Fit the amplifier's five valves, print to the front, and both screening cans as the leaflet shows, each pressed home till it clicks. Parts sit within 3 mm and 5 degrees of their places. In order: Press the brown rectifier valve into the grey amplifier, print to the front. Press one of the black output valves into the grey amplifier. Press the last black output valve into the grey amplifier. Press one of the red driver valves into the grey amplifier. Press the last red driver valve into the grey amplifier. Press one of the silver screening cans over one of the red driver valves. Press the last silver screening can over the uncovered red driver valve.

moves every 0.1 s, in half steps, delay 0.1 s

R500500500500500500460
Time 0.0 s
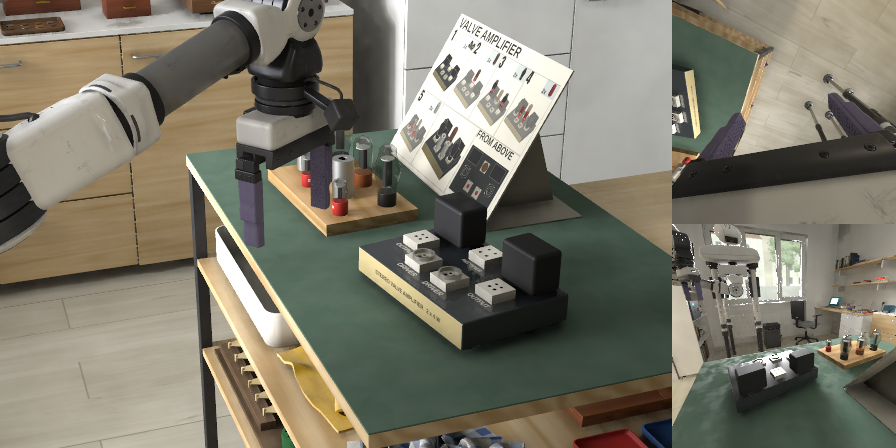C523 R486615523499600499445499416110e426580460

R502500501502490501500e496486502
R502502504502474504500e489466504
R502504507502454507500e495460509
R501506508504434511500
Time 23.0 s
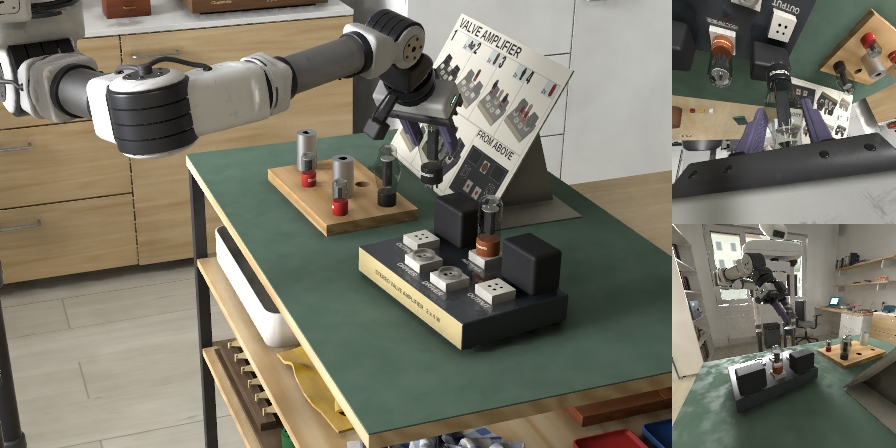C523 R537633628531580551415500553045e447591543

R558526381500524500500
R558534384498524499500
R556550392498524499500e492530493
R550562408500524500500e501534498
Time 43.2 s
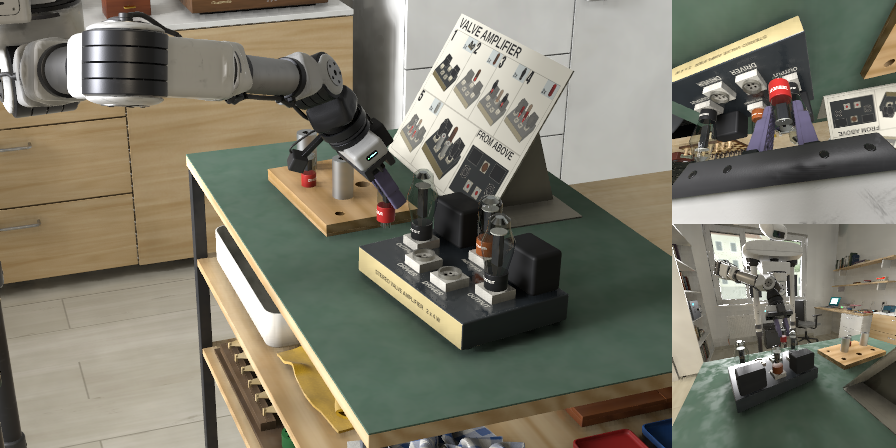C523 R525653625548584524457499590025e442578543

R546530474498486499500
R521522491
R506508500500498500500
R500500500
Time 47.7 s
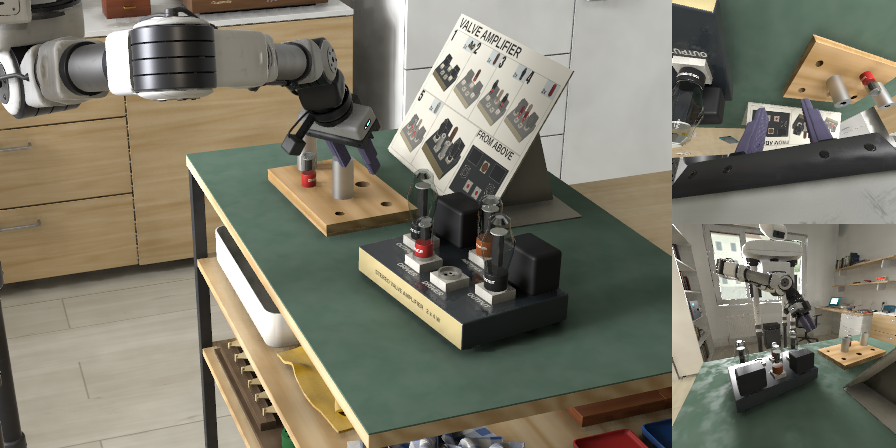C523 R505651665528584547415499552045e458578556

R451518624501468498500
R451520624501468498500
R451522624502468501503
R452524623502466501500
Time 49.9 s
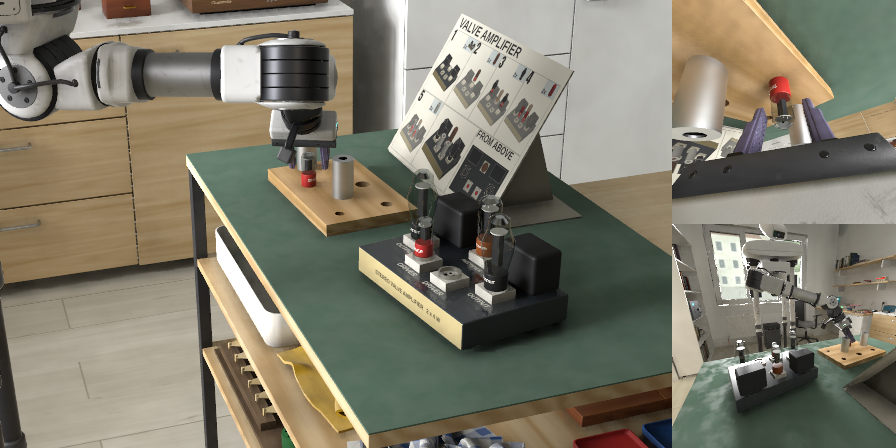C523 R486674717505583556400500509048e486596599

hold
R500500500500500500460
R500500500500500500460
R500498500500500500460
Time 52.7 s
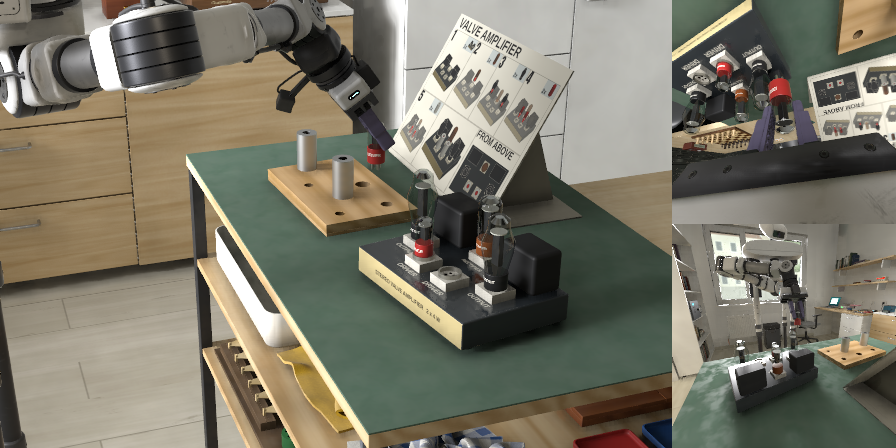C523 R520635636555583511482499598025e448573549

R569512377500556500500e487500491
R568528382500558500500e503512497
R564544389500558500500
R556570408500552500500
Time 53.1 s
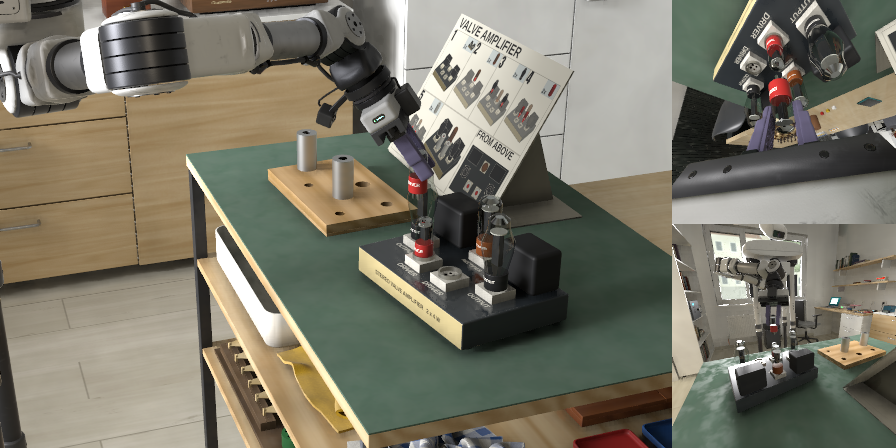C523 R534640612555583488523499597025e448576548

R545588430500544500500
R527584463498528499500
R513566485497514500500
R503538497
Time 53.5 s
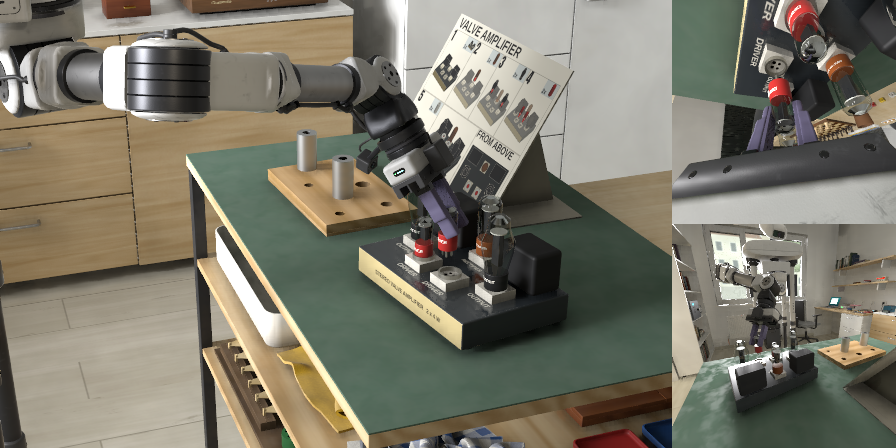C523 R541656602551583476544499590025e454584550

hold
hold
hold
R502502501
R504504501500498500500
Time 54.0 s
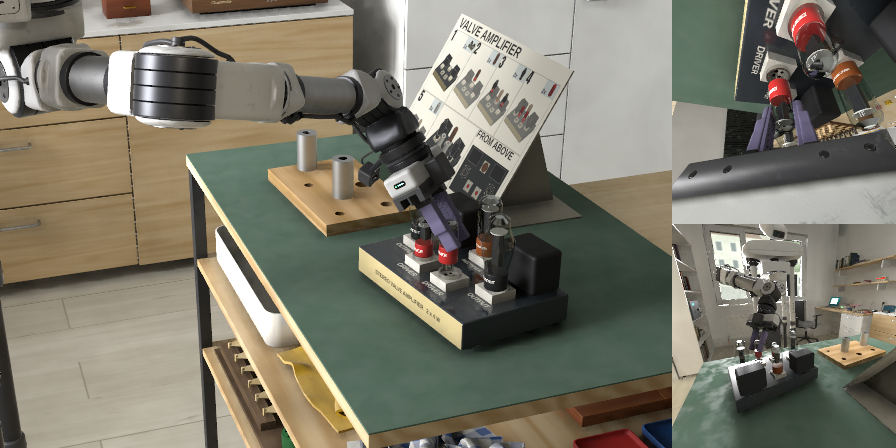C523 R541658602550583475544500590025e454585550

R503508500
R502510501500498500500
R500510500
R500510500
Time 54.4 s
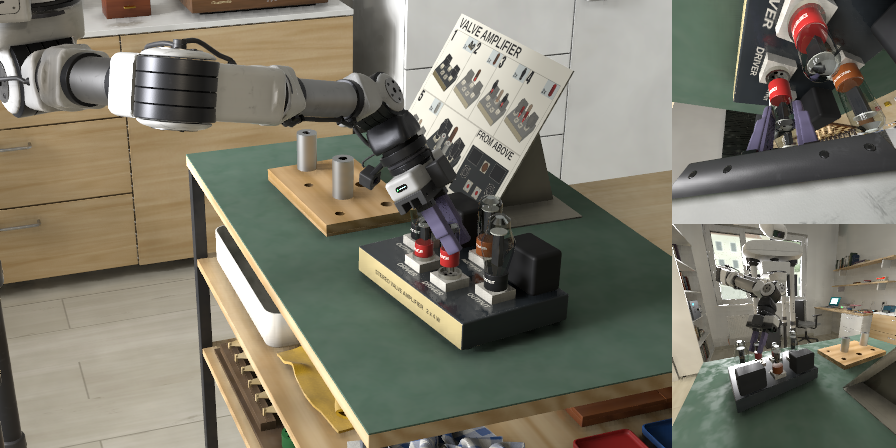C523 R541660602551583476543500590025e455586550

R500510500
R500512503
R500512503
R499512502
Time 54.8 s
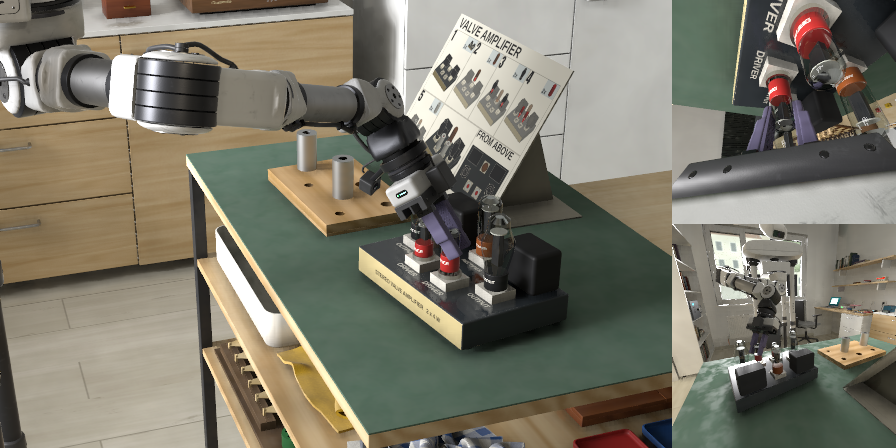C523 R542662602551582475543500590025e455587550

R499512502
R499512502
R499508502
hold
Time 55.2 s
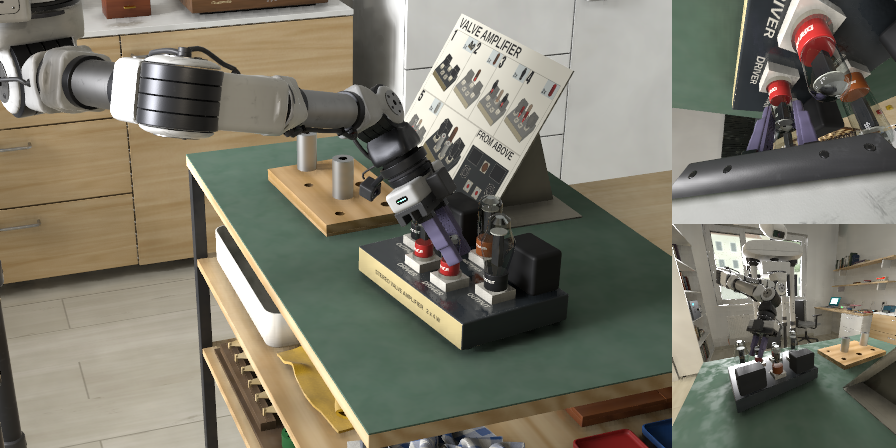C523 R542663602551583476543500590025e455588551

R499508502
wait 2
R497502503
R497498503
R497496503
hold
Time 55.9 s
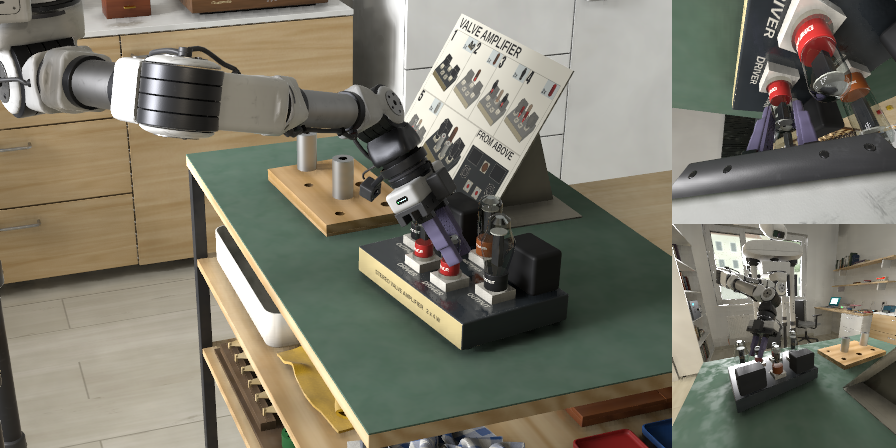C523 R542663602551582475543500590025e455587550

hold
R497498503500500500516
R497500503
R497502503
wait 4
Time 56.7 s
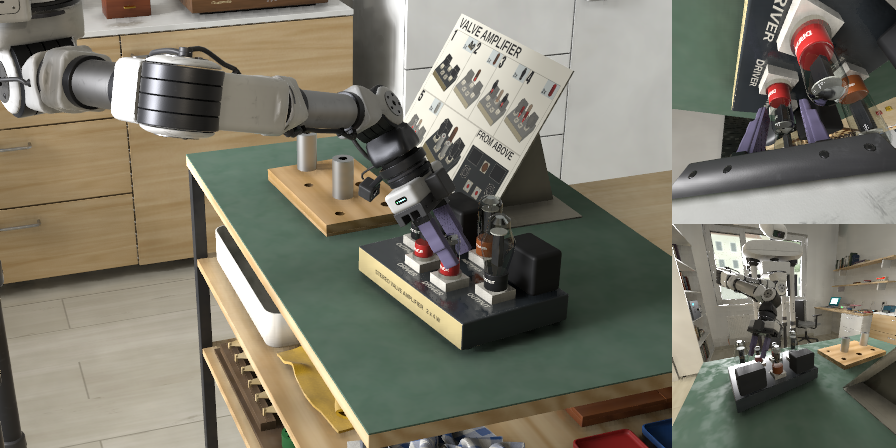C523 R541664602551583476543500590041e456588551

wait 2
R501498498
hold
R501500498
hold
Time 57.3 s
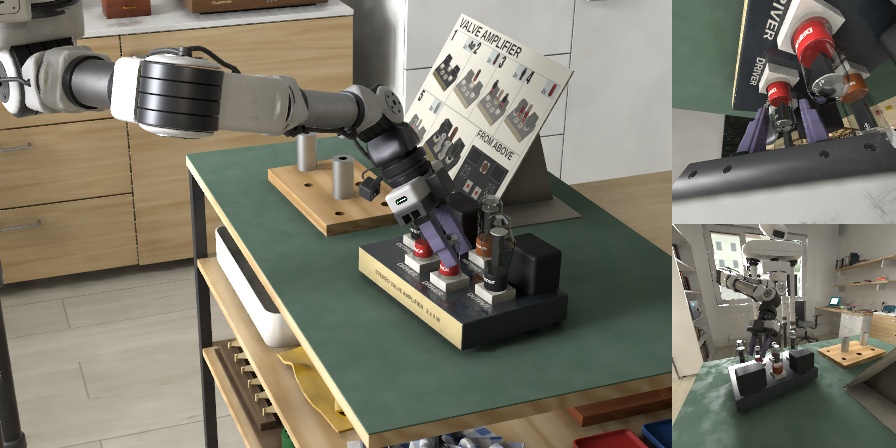C523 R542663602551583475543500590041e455587551

hold
hold
R489480504
R478458510e487480494
R463430521500498500500
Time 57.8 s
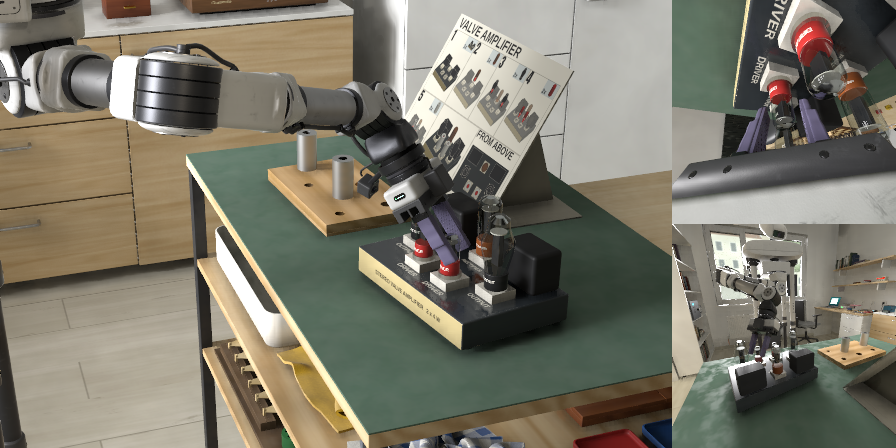C523 R539659603551583475543500590041e454585550

R454416534500494500500
R446422559500484500500
R441440586500476500500
R441462605500470500500
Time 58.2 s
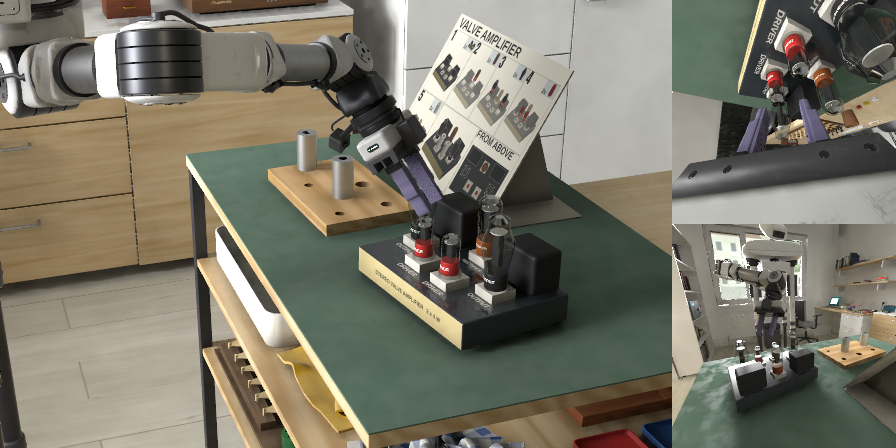C523 R529644614553582481534500594041e451575550

R443476615500468500503e526488525
R445490619500470500500
R446498620500470500505
R449504623500470500500
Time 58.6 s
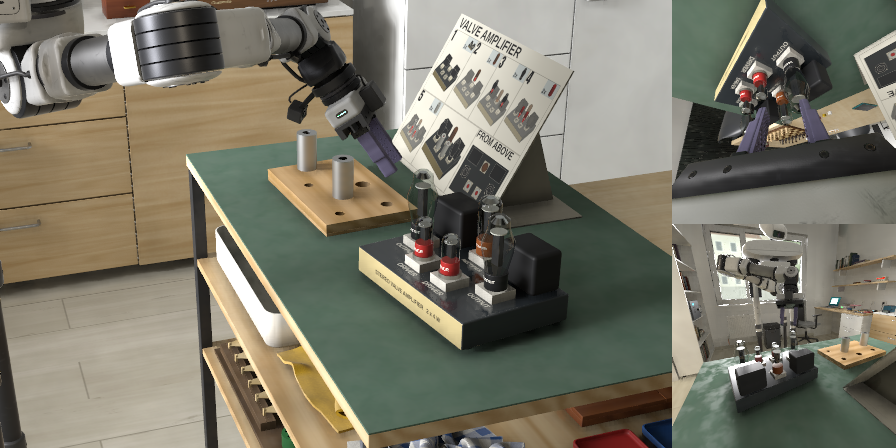C523 R517641638557582493512500599045e458573557

R449508623500470500504
R451512621500470500500
R452514620500470500503e558512571
R453516621502470501500e557518578
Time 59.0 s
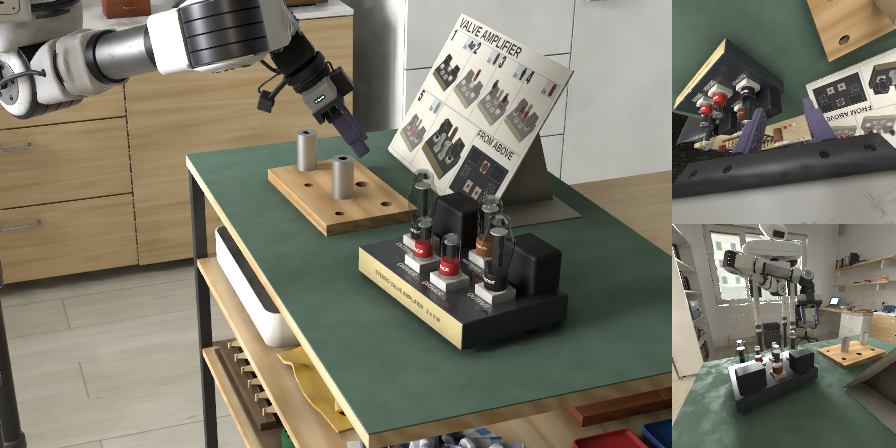C523 R506643663557582505491501600052e470574572

R452520623502470501503e554518584
R454522624501468498500e549518593
R453522621501468498500e542520598
R455524620500470500500e538522596
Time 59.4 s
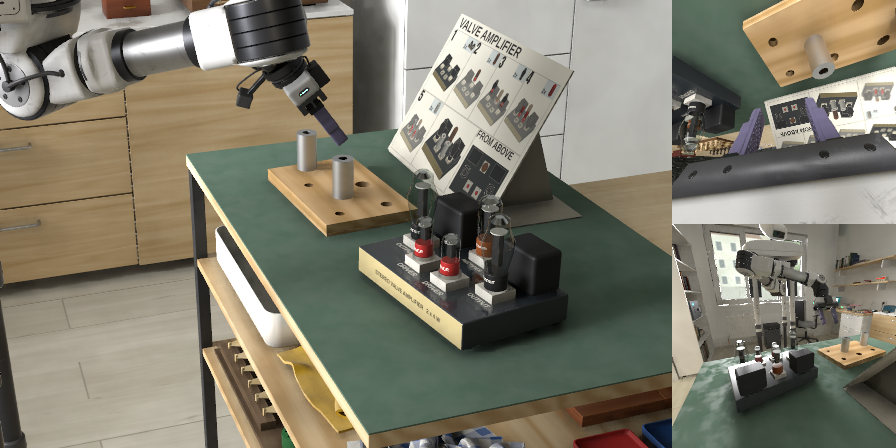C523 R496647688555582518469500595055e480577592

R456526621500470500500
R456528621501468498500
R456530621503466500503
R459532615502466501500
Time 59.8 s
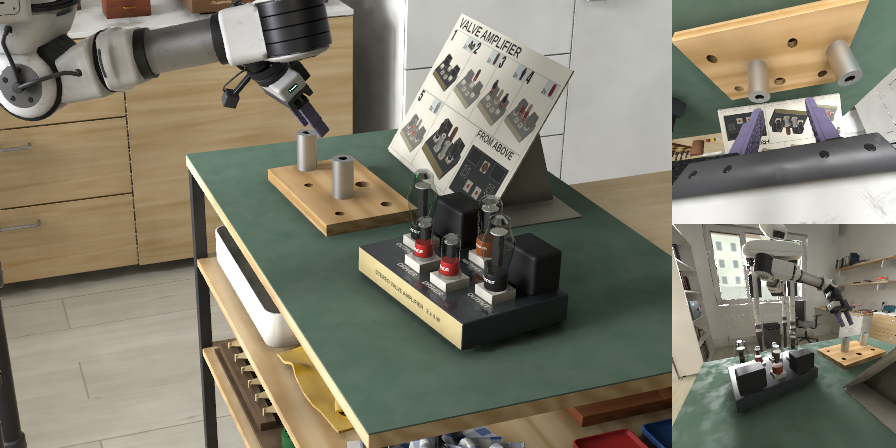C523 R487653713550582530449500586055e486582613

R464532609500468500500
R474530586501472498500
R483524559501478498500
R494514529502486501500
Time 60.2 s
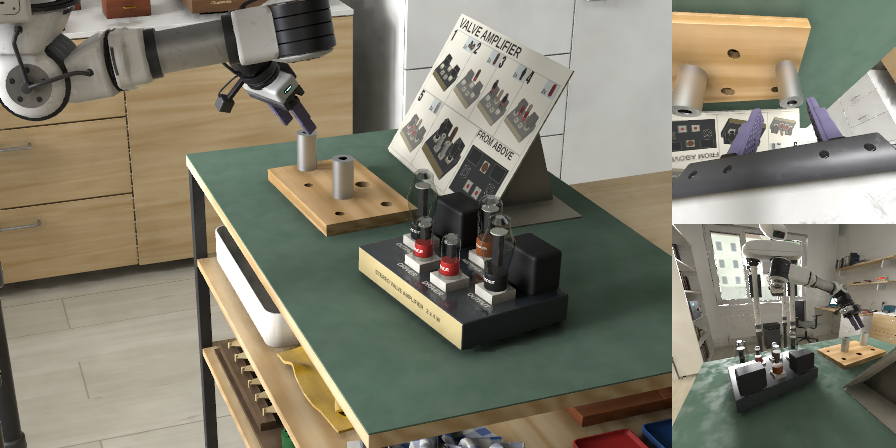C523 R481660732543581539433500574058e486587627

R499504510
hold
hold
R509514502501502498500
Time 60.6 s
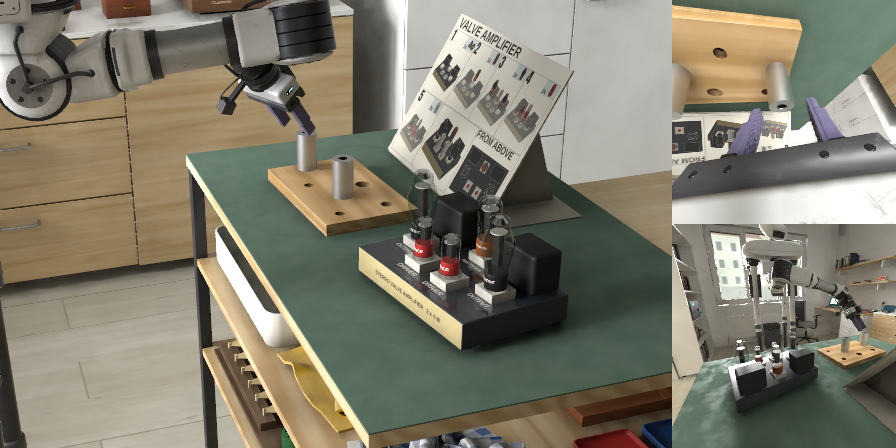C523 R481660733541582540431500572058e487588627

R519530509e503528505
R527550515
R528558519
R523552520
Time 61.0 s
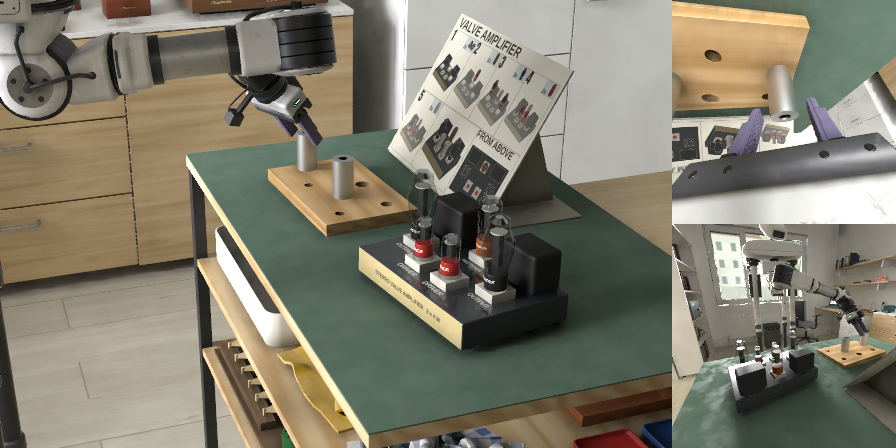C523 R485669736542581540431500573058e487594630

R517536514
R509520508
hold
R500500500
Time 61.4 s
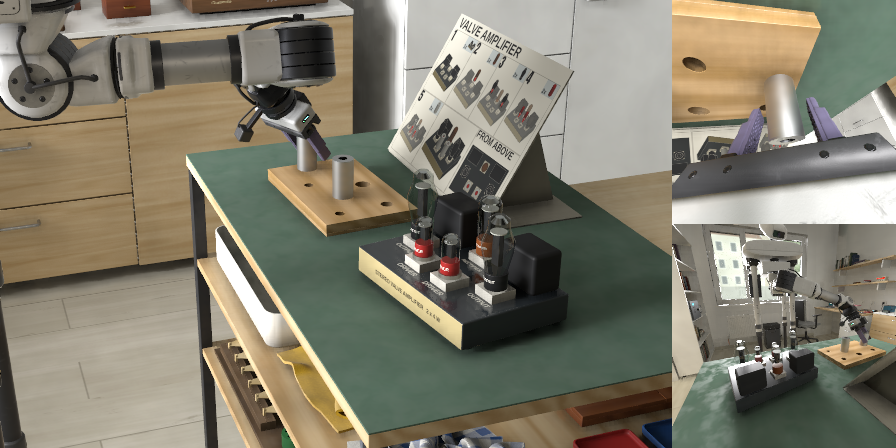C523 R487674738542581540431500573058e487598632

R498500499498500499460
R500500500498500499460
R500500500500500500460
R500500500500500500460
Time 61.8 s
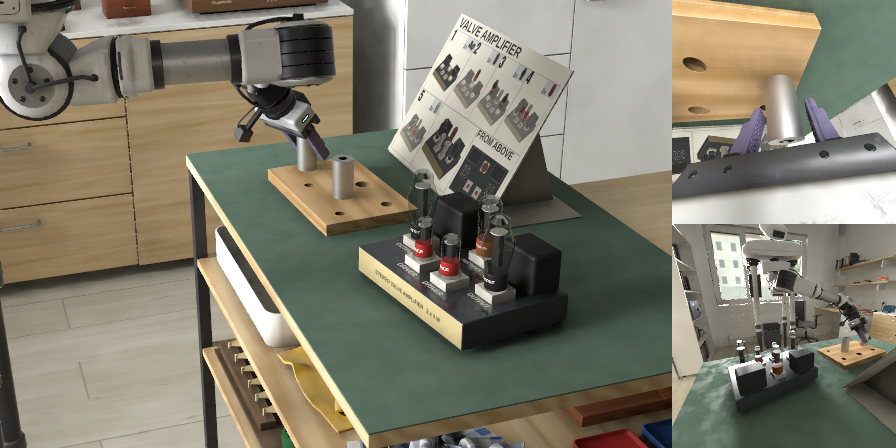C523 R487674738543581540431500573039e487597632

R500500500500500500461
hold
hold
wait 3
R499480492500502500500
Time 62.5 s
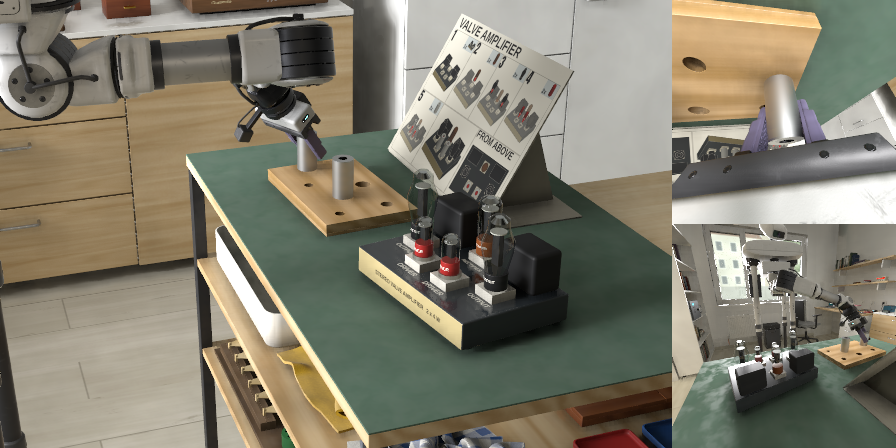C523 R487674738543581540431500573036e487597632

R500462476500504500500
R502452443500506500500
R502454412500510500500
R509456389500512500500
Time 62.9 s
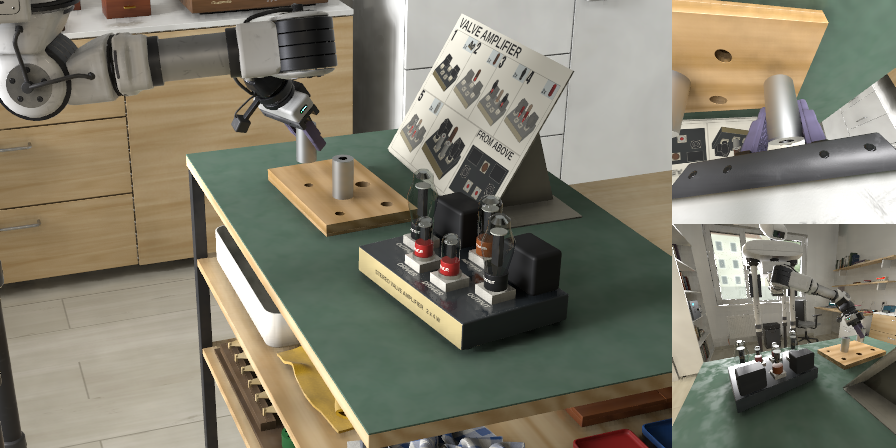C523 R488666727545581538435500576036e487591622

R513460381500514500500
R517466377499514502500e482468384
R521468375499512502500e471472377
R528470376500512500500
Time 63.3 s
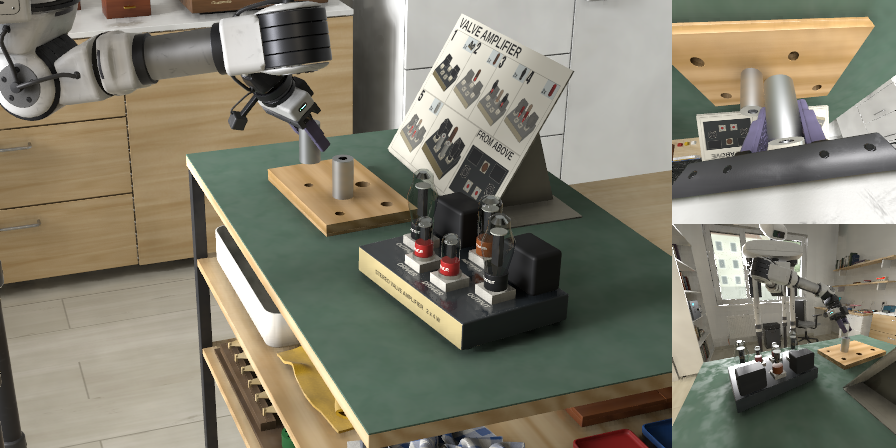C523 R491658702547581534442500581036e484584598

R529472377500512500500
R534474378500512500500
R538474380500512500500
R542474381499512502500
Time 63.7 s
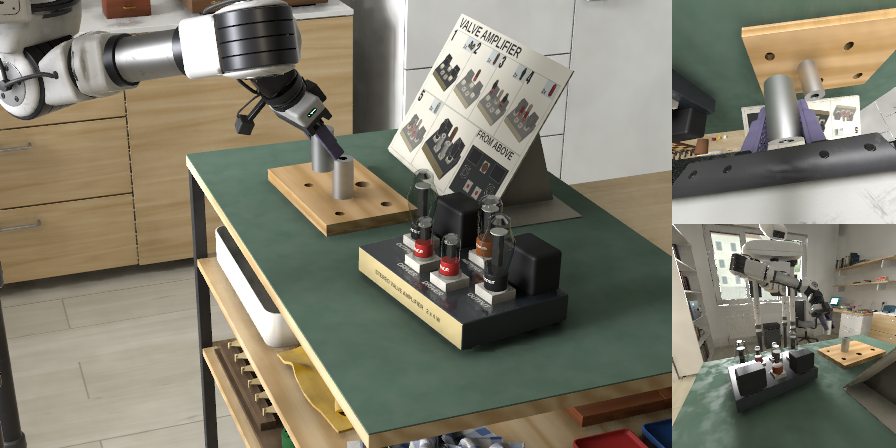C523 R498652677550581530449499586036e472577573

R545476380497512500500
R548478383498512499500e417482415
R553480384500512500500e420520412
R557482385500512500500e424528423
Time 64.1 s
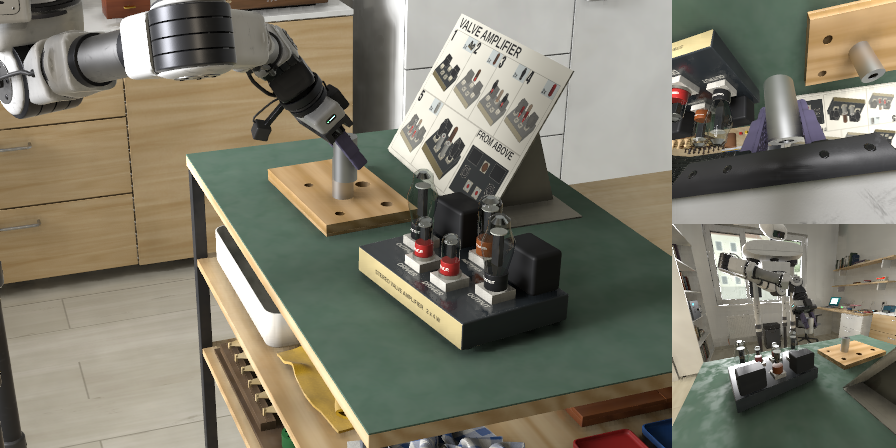C523 R508647653552581525456500590036e455574554

R560482385500512500500e426510442
R563482388500512500500e435492459
R567484392500512500500e447496467
R570488394498512499500
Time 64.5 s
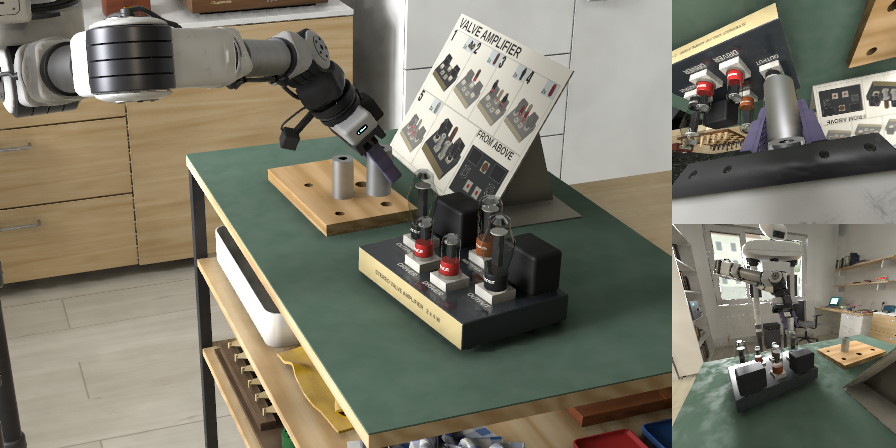C523 R521644630554581521464500593036e441575544

R575492395498514499500
R575498401500514500500
R574504411500514500500
R558514433498510499500
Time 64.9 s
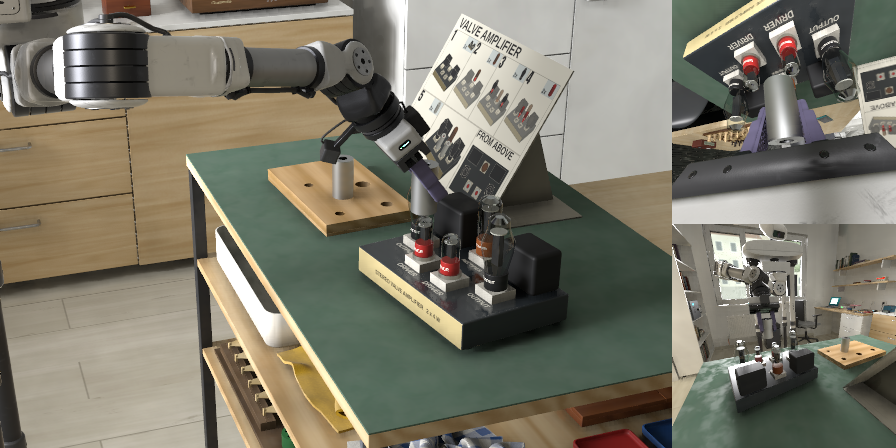C523 R537643609556581516473500596036e438577541

R539520457498508499500
R520514480
hold
hold
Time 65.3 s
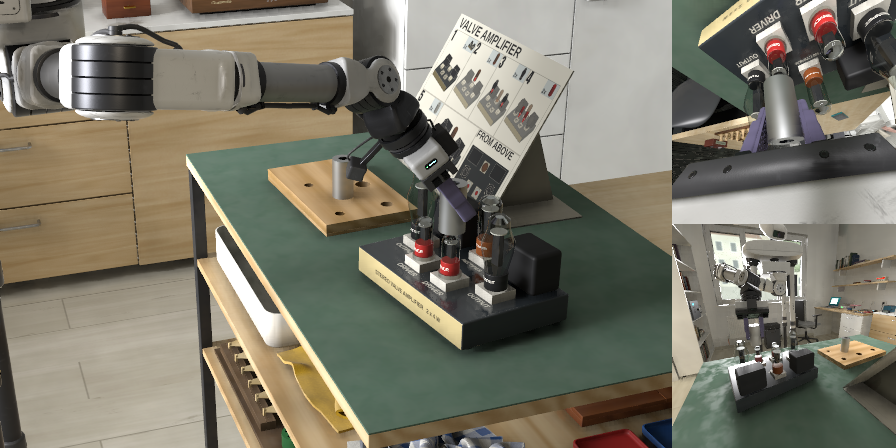C523 R543646604557581513476501597036e439579541

hold
hold
R500514503503500500500
R498532506
R499546504
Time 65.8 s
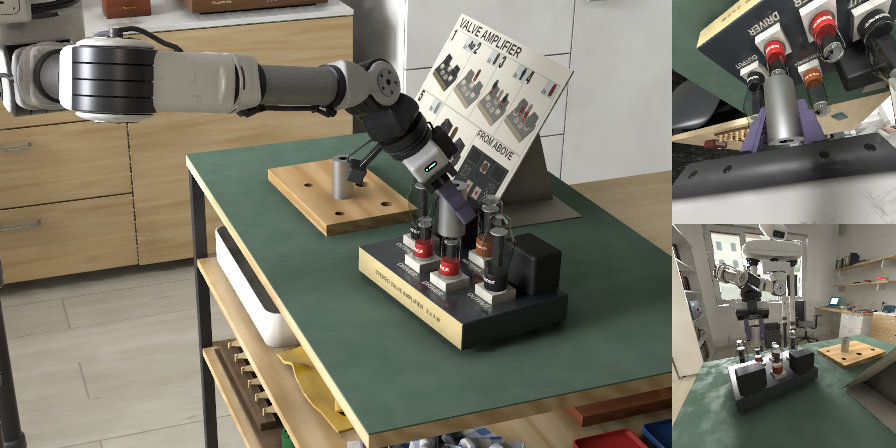C523 R542649604557581514476499597036e440581541

R499552502
R500550500
R500542500
R500524500
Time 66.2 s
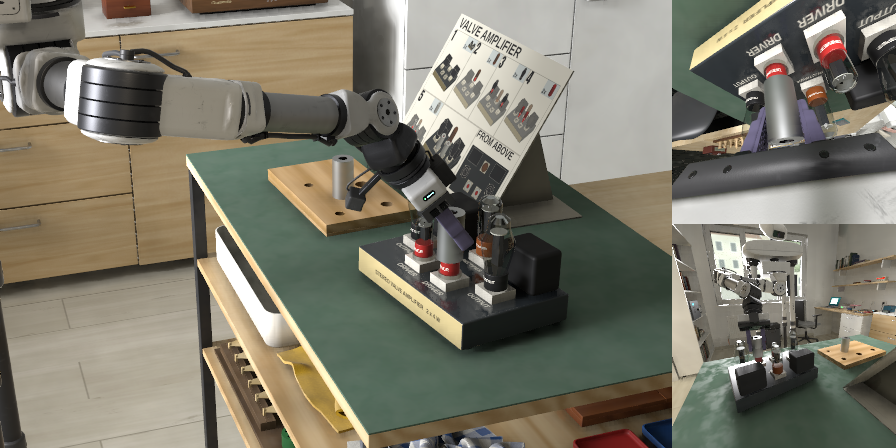C523 R542659605557581515476499597036e441587541

hold
hold
hold
R498504499501500496500
R494508498502500491500
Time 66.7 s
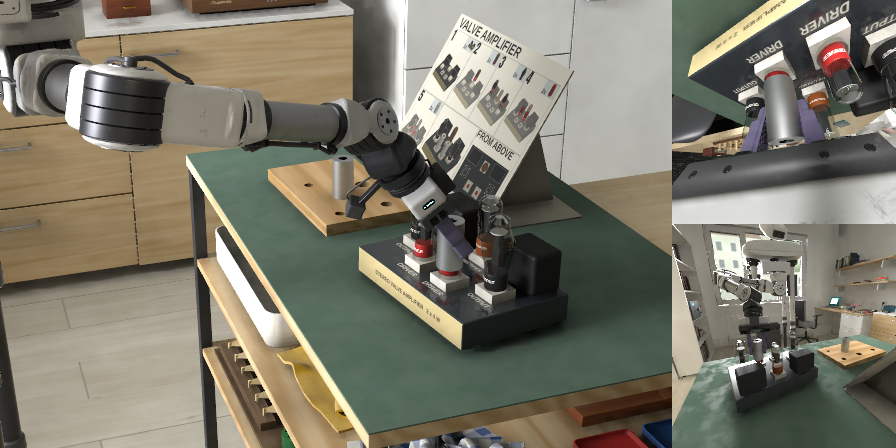C523 R542660604558580515476499597036e441588541

R494510498501500493500
R499510502
R502508501
R504504501
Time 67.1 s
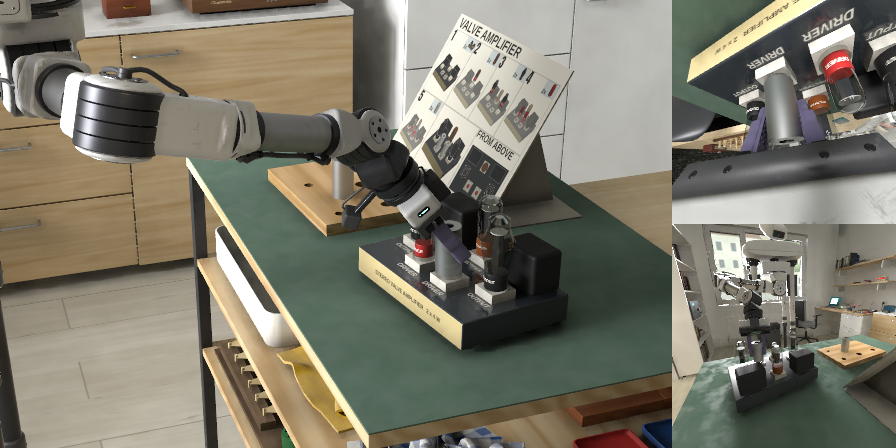C523 R542662604560578515476500597036e440590540

R506502500
R507502501
R504502501499500502500
R504504501499500504500
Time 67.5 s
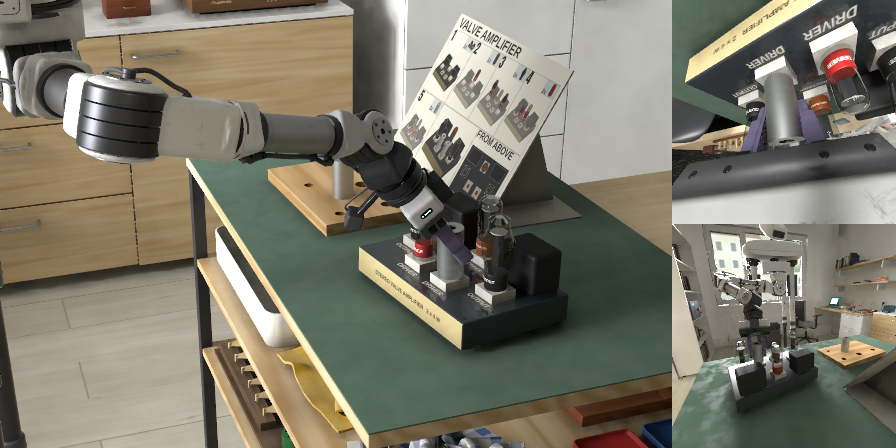C523 R543663604559579515476500597036e441590540

R502510501499500504500
R500512500500500503500
R498510499
hold
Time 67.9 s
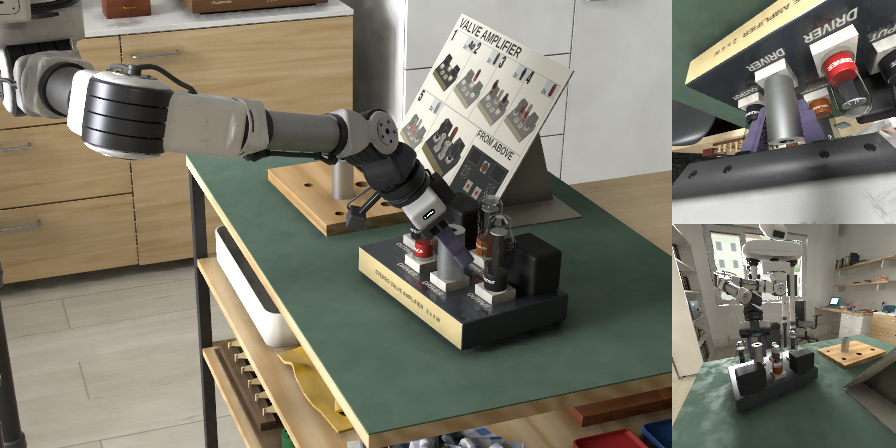C523 R542664604557581514476500597036e442590541

hold
R500502500
R500498500
hold
R500500500500500500500
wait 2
R500500500500500500516
hold
